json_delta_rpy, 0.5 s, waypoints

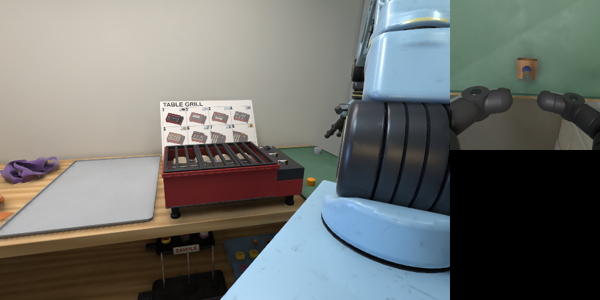R 203 -654 118, 0 1 -100, 76 -66 0, 26, tips 0 -26 158, 30 122 159, 0 23 160, -30 125 157. Base. Camera 66 360 372, 57 -76 -30, -80 -60 0

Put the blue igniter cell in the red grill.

{"arm": {"position": {"x": -1.2, "y": -5.1, "z": -52.6}, "rotation": {"roll": -0.5, "pitch": 0.0, "yaw": -0.5}, "thumb": {"thumb_x": 0.0, "thumb_y": 1.0, "thumb_z": 0.0}, "index": {"index_x": 0.0, "index_y": 4.0, "index_z": -4.0}, "middle": {"middle_x": 0.0, "middle_y": -0.9, "middle_z": 0.1}, "ring": {"ring_x": 0.0, "ring_y": -0.1, "ring_z": -0.6}}}
